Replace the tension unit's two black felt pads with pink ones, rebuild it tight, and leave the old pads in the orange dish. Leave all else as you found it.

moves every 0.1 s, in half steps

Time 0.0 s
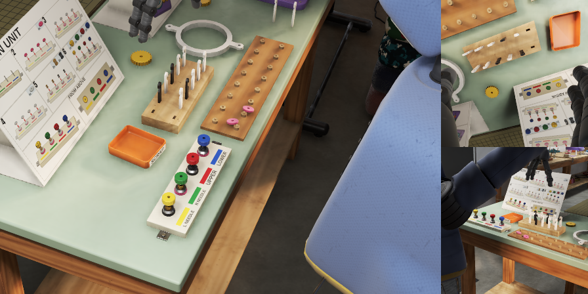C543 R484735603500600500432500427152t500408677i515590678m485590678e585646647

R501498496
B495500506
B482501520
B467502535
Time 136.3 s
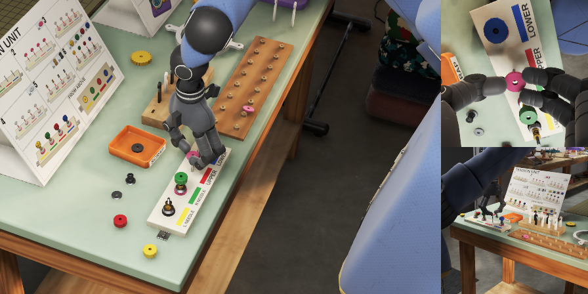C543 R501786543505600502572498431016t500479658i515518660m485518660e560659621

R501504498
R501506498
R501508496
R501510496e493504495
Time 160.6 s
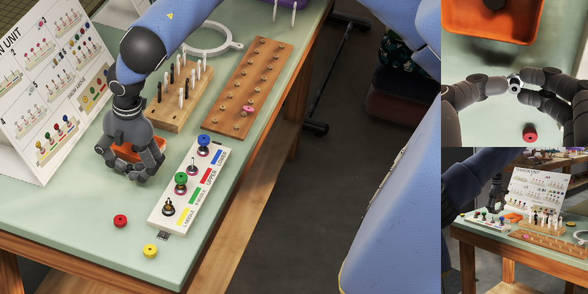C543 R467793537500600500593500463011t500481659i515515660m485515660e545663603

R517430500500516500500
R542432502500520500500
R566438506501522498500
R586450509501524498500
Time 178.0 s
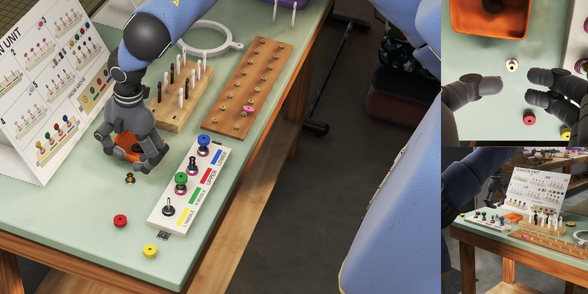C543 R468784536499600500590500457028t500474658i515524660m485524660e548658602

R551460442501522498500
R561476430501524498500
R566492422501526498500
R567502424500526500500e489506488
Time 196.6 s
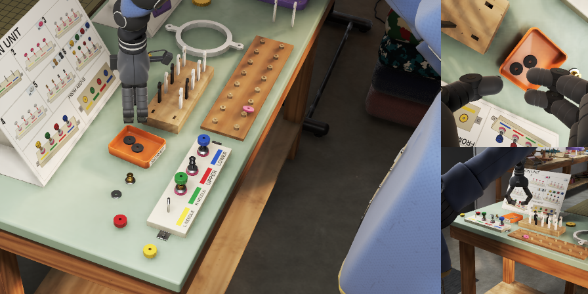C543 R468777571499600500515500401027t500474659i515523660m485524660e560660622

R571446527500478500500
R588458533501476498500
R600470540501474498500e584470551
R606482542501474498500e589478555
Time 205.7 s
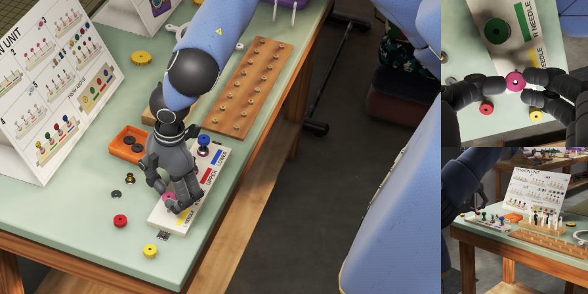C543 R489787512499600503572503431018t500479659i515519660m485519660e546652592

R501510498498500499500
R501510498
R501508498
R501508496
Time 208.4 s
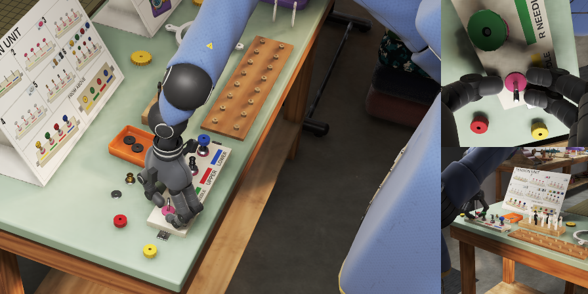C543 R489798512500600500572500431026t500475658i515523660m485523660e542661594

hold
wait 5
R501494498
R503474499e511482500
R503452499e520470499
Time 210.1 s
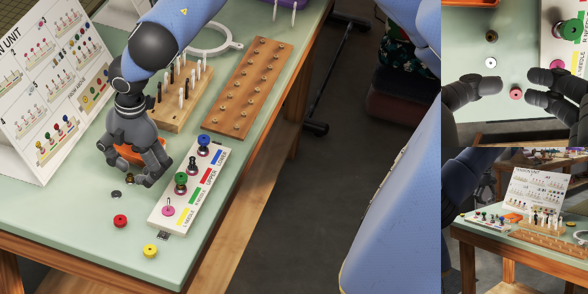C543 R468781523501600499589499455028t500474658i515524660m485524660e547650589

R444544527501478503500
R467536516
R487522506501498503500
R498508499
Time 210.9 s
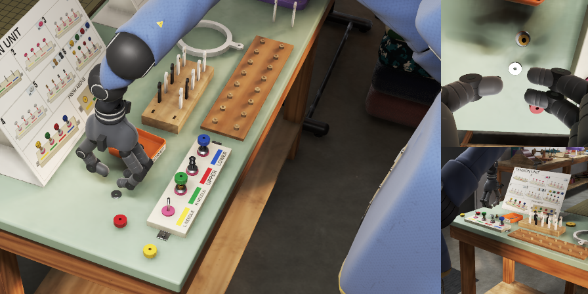C543 R460789527500600500593500464028t500474658i515524660m485524660e542655587

R503534499
R503548497
R501550498
R501540498
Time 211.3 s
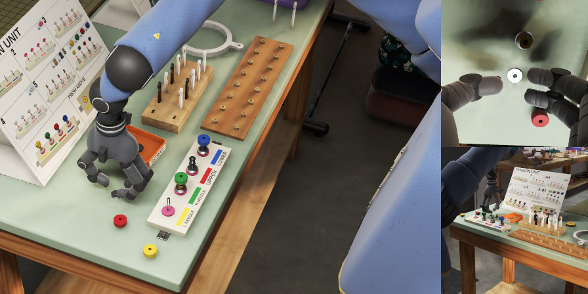C543 R460798527500600500593500464028t500474658i515524660m485524660e539661588

R503528499
R503514499
hold
hold
hold
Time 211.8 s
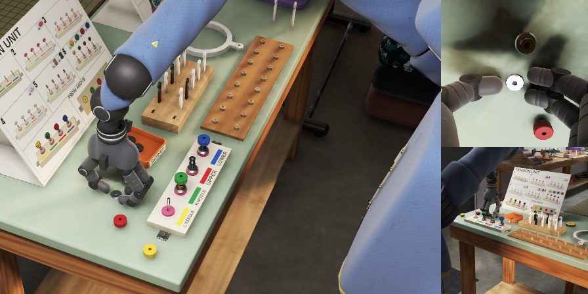C543 R460802527500600500593500464028t500474658i515524660m485524660e537664588

Rt500507500i500491500m500492500
Ri500489500m500489500
Ri500494499m500495500
Rt500503500i500495499m500495500
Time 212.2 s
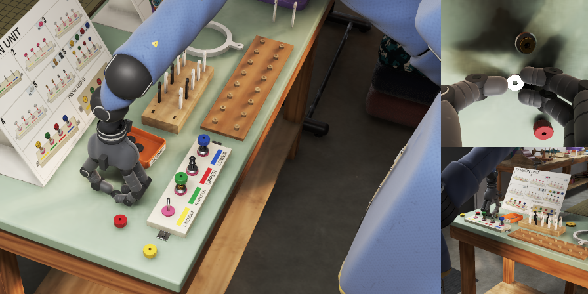C543 R460802527500600500593500464013t500481658i515516660m485516660e537664588

hold
Rt500498500i500500501m500499500
Rt500500499i500499499m500499499
Rt500502498i500498498m500498498
Rt500505498i500495498m500495498
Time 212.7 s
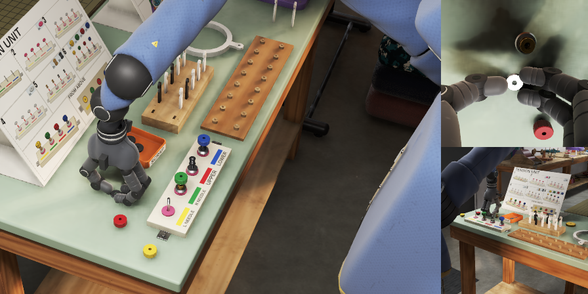C543 R460802527500600500593500464012t500480658i515515660m485515660e537664588

hold
hold
Rm500496498
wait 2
R501482498e505490493
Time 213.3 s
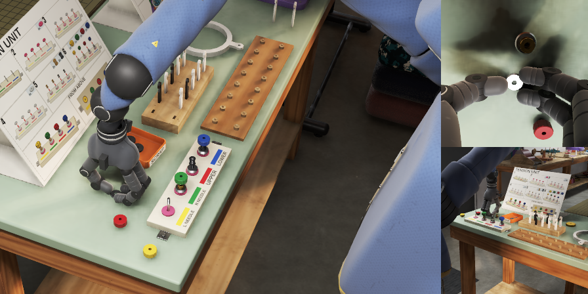C543 R460802527500600500593500464012t500480659i515514660m485514660e537664588

R501464498
R501450498
R503444497
R508438496500494500500
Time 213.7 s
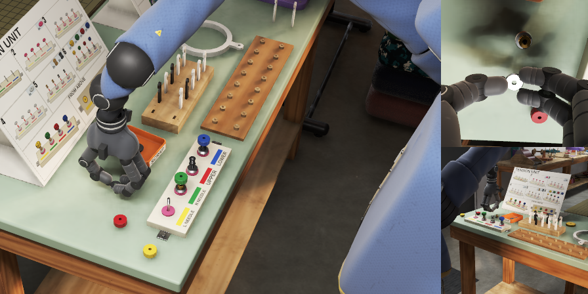C543 R460793527500600500593500464012t500480659i515514660m485514660e541658587

R516432491500486500500
R535432480500480500500
R554438473501476498500e537446492
R574450465501474498500
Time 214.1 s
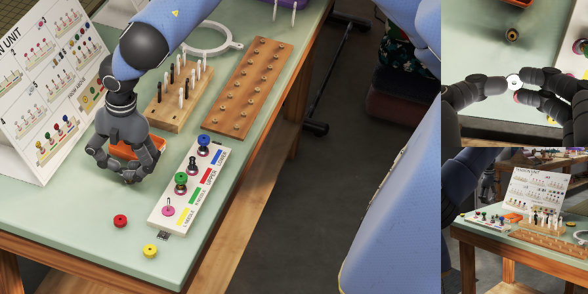C543 R467779524500600500597500477012t500480659i515514660m485514660e548647587

R586462456500474500500
R588478457500474500500
R584486460501474498500e527472503
R567492467499480497500e517482500
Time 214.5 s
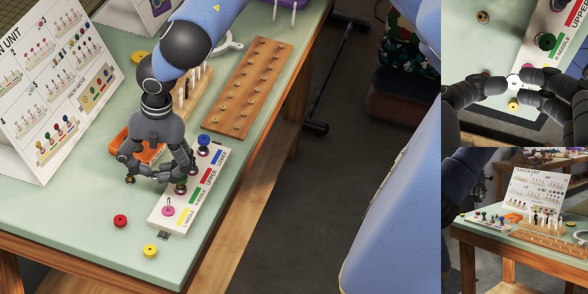C543 R485774515499600501600501496012t500480659i515514660m485514660e556639587

R547496474499486497500
R526500486
hold
R501498496
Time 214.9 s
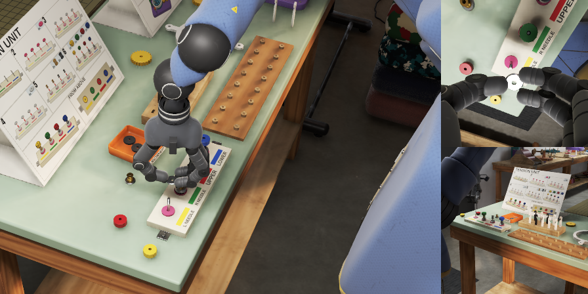C543 R492774512499600500600501502011t500480659i515514660m485514660e558637588

hold
hold
R501498498
R499502497
R494526498
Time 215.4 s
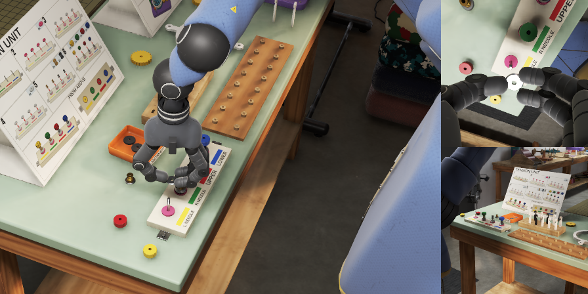C543 R491774512500600500600500502011t500480659i515514660m485514660e557637588

R492550497
R492558497
R494546498e474526495
R499526497
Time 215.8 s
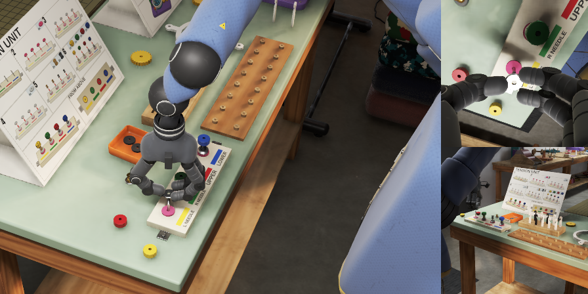C543 R490785512500600500600500502011t500480659i515514660m485514660e551644587

hold
hold
hold
hold
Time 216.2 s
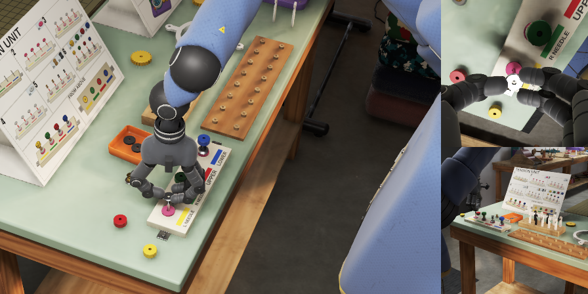C543 R490786512500600500600500502011t500480659i515514660m485514660e551644587

R501502498
R501508498
R501510498
R501510498
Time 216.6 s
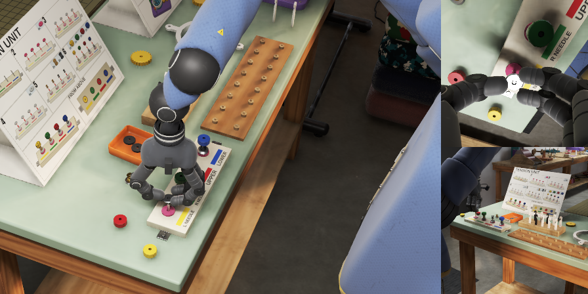C543 R490788512500600500600500502011t500480659i515514660m485514660e550645587

R501508498
R503508499
R503510499t500506496i500496498
R501510498
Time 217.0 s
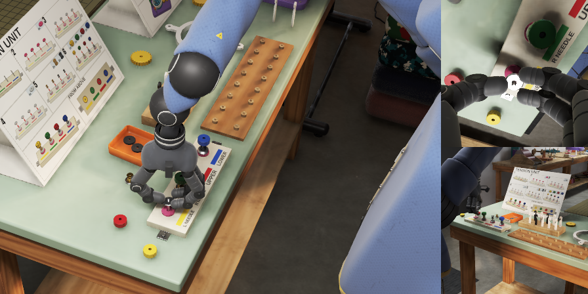C543 R490790512500600500600500502011t500480659i515514660m485514660e549646587

R501508498
R501508498
R501510498
R501510498
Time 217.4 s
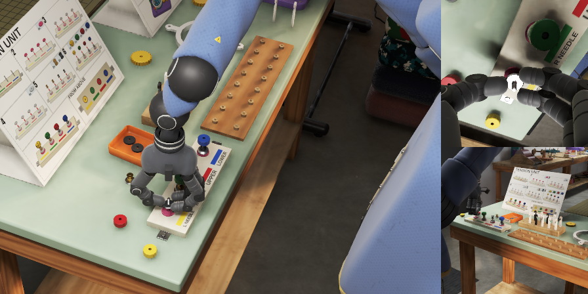C543 R490792512500600500600500502012t500481658i515514660m485514660e548648587

R501508498
R501508498
R501510498
R501510498
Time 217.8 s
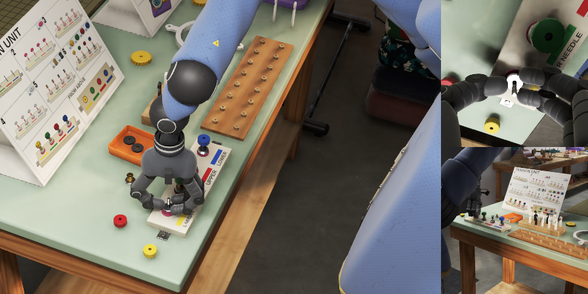C543 R490795512500600500600500502012t500481658i515514660m485514660e547649587

R501508498
R501506498
R503504499
hold
hold
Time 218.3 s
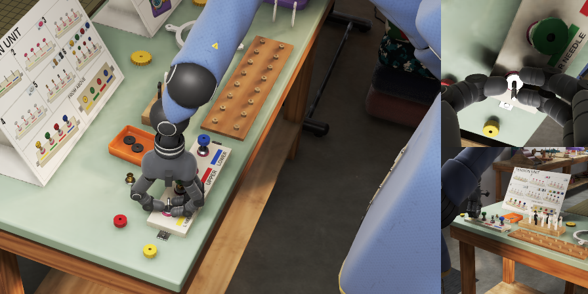C543 R490796512500600500600500502012t500480659i515514660m485514660e546650587

Rt500504498i500497499m500497499
Rt500501500i500499500m500499500
Rt500499500i500501500m500501500
Rt500498500i500502500m500503500
Rt500496500i500504500m500504500
Rt500495500i500505500m500505500
Rt500495500i500508500m500508500
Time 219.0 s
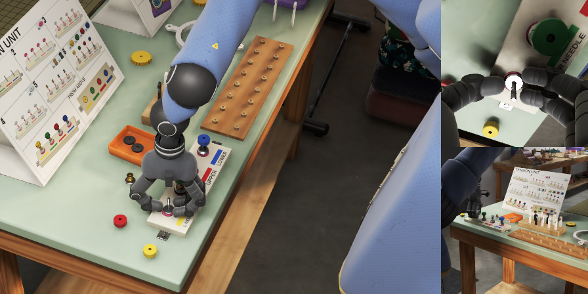C543 R490796512500600500600500502021t500476659i515519660m485519660e546651587

Rt500497500i500507500
hold
hold
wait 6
R501494498
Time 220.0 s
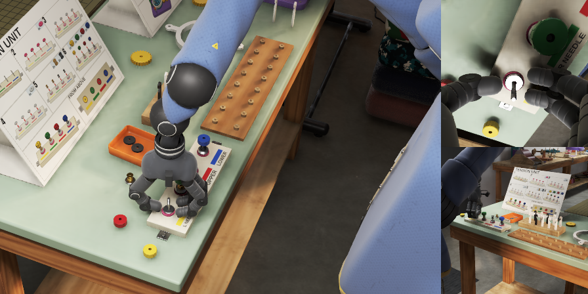C543 R490796512500600500600500502029t500474659i515525660m485524660e546651587

R501476498
R501454498e520474497
R501438498e529464496
R497434501500502500500
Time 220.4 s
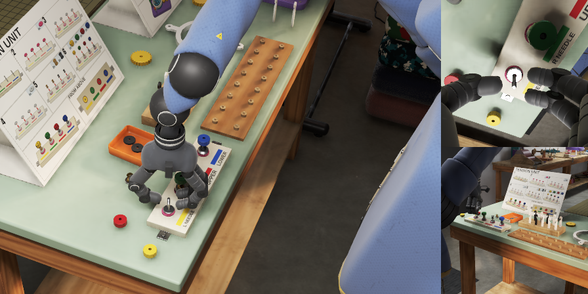C543 R490788512500600500600500502029t500474659i515525660m485524660e550645587

R481440519500512500500
R460452541501522498500
R438474567501532498500
R424496581500538500500e492522527
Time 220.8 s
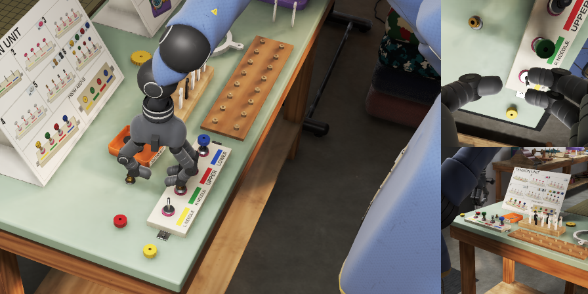C543 R482778521500600500599500487029t500474659i515525660m485524660e554643591

R426520584502538501500
R436536573502534501500
R455544550502522501500
R473540529
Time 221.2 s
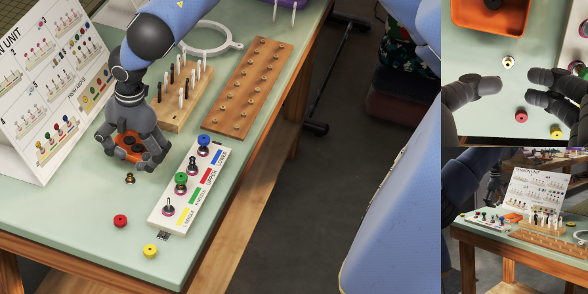C543 R468785536501600499594499465029t500474659i515525660m485524660e549651596

R490522509501502503500
hold
R501498498
hold
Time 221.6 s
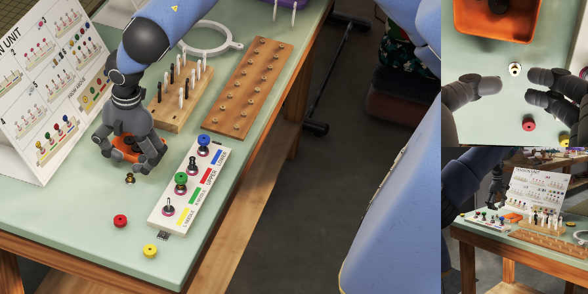C543 R467788538500600500593500464029t500474659i515525660m485524660e548653597

hold
R501516496
R501534496
R501548496e477530498
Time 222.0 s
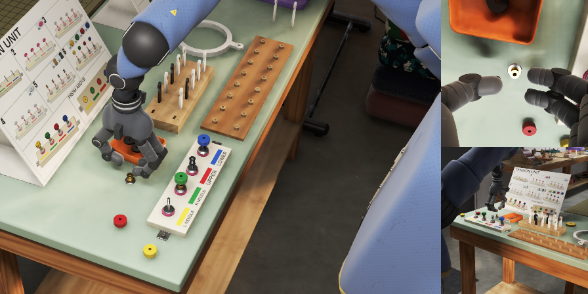C543 R467792538500600500593500464029t500474659i515525660m485524660e547655597

R499550497e478530496
R501544496
R501530496
R501514498
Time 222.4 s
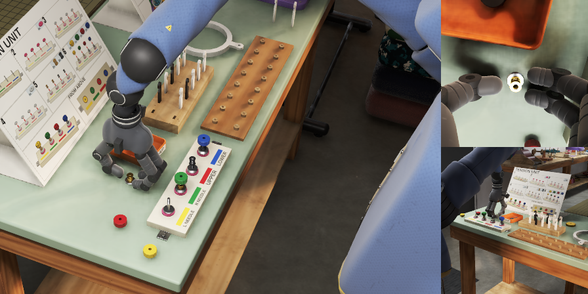C543 R467801538500600500593500464029t500474659i515525660m485524660e543660597

hold
hold
hold
Rt500507500i500491500m500491500
Ri500489500m500489500
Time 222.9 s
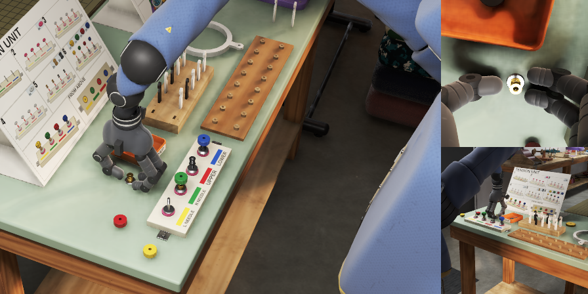C543 R467802538500600500593500464026t500475659i515523660m485523660e543661597

Rt500506500i500495500m500495500
Rt500503500i500495500m500495500
Rt500502500
Rt500503500
Rt500500499i500499499m500499499
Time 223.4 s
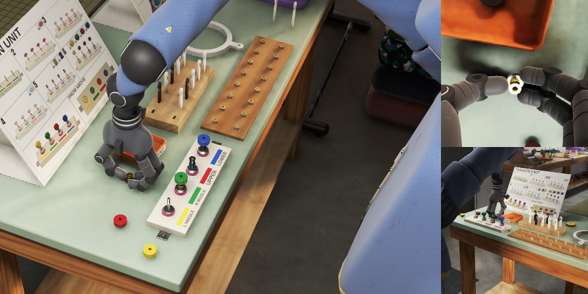C543 R467802538500600500593500464012t500481659i515515661m485515661e543661597

Rt500501498i500497498m500497498
Rt500503497i500496497m500496497
Rt500504498
Rt500506498i500496498m500496498
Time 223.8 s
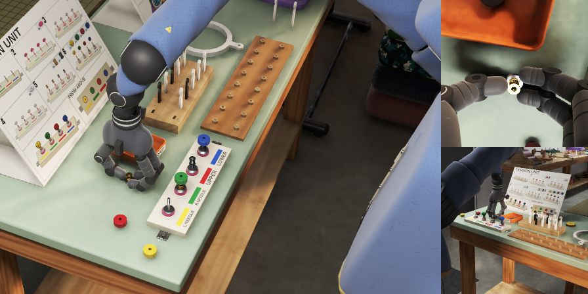C543 R466802538500600500593500464012t500480658i515514660m485514660e543661597

hold
hold
R501482498
R501466498
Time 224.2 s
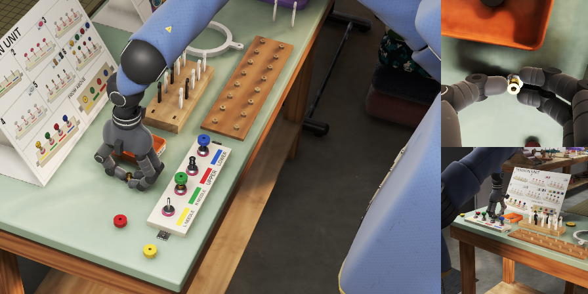C543 R466801538500600500593500464011t500481659i515515660m485514660e544660597

R501450496
R503444497
R505436493500508500500
R512432483501516498500e520468492
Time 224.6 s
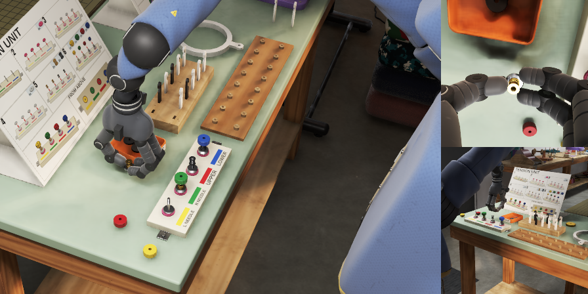C543 R467790537500600500592500462011t500481659i515515660m485514660e548654598

R527432467501520498500e521464488
R543436450500522500500
R557450435500526500500
R564466427501526498500
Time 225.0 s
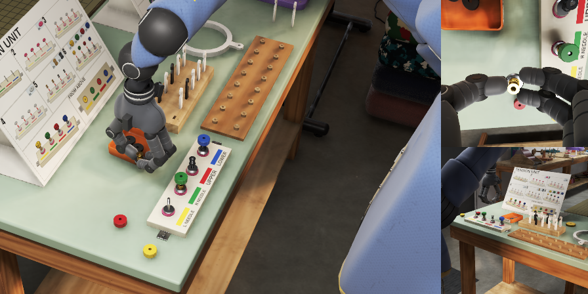C543 R475777528499600500585501447011t500481659i515515660m485514660e553647597

R567480424501526498500e499492485
R562488427501524498500e497494484
R551492440501520498500
R537496456499514497500
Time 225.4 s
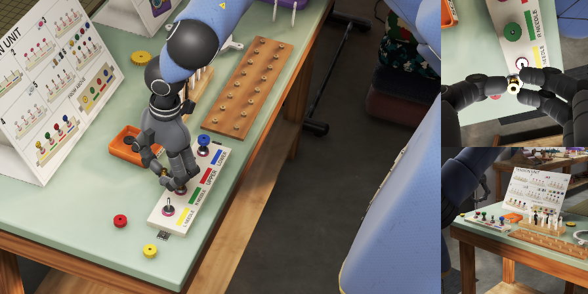C543 R488774514499600501574501433011t500481659i515515660m485514660e553645593

R519498477
hold
R501498496500500500500
hold
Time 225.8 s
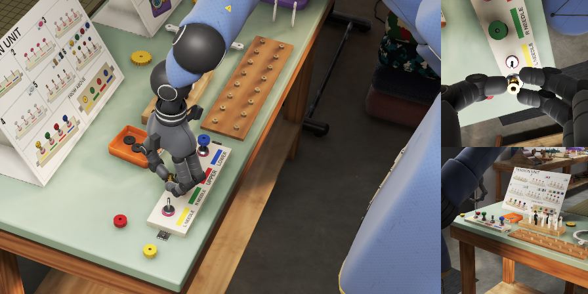C543 R491774511500600500572500431011t500481659i515515660m485514660e552646593

hold
hold
R497524501
R497550503
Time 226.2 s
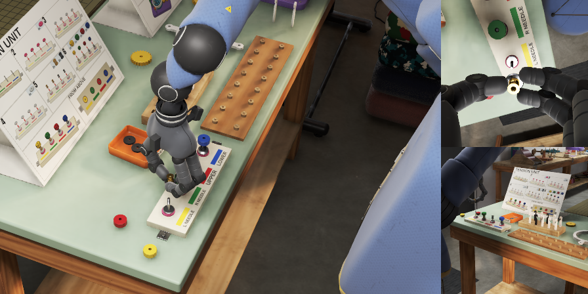C543 R490775511500600500572500431011t500481659i515515660m485514660e552647593

R497560503
R498550499e478528501
R501528498
hold
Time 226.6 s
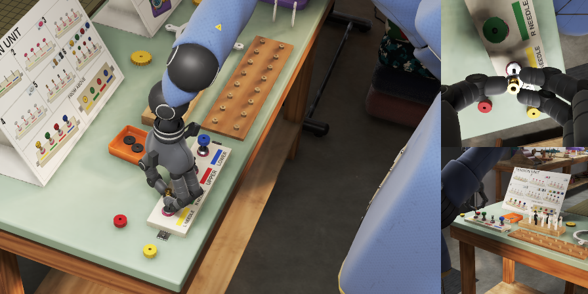C543 R490786512500600500572500431011t500481659i515515660m485514660e547652593

Rt500506496i500496499m500496499
hold
hold
R499500497
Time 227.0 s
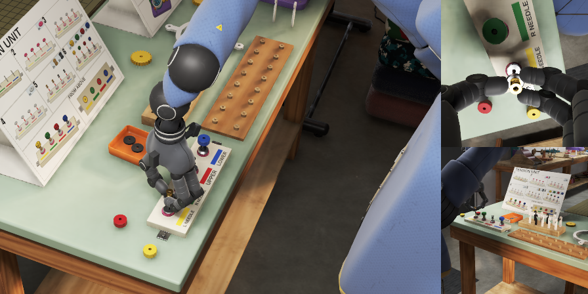C543 R490786512500600500572500431011t500481658i515515661m485515661e547652594

R501504496
R501508496
R501510498
R501512498
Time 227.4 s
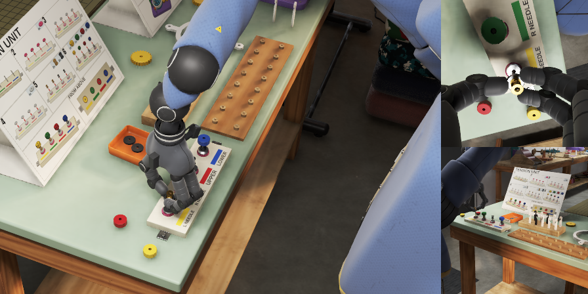C543 R490787512500600500572500431011t500481658i515515661m485515661e547653594

R501516498
R501498498t500502501i500494497m500494497
hold
hold
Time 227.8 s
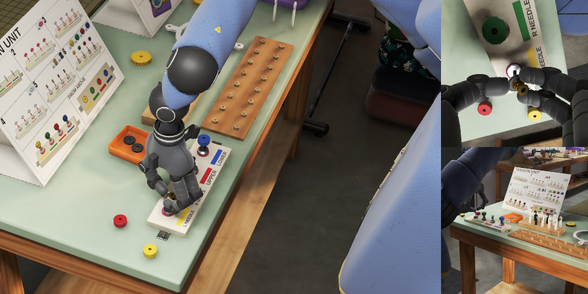C543 R490787512500600500572500431009t500483657i515515661m485514661e547653594

hold
hold
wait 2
R501502496
R501506496
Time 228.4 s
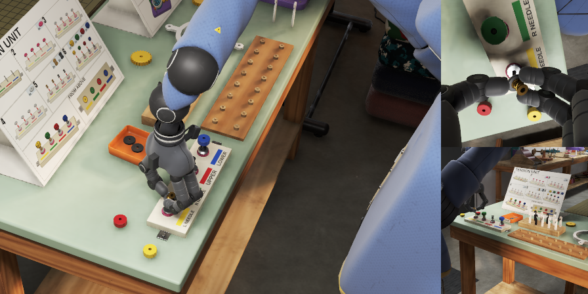C543 R490788512500600500572500431009t500482657i515514661m485514661e546654594

R501508498
R501512498
R501514498
R501516496
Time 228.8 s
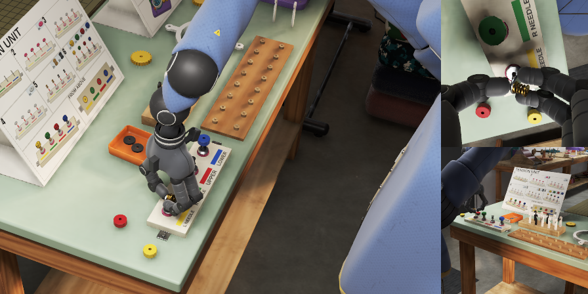C543 R490790512500600500572500431005t500484657i515512659m485512659e545655594

R501512498t500502500i500497499m500497499
R500512500t500502500
R500512500
R498512499t500501502i500502501m500502501
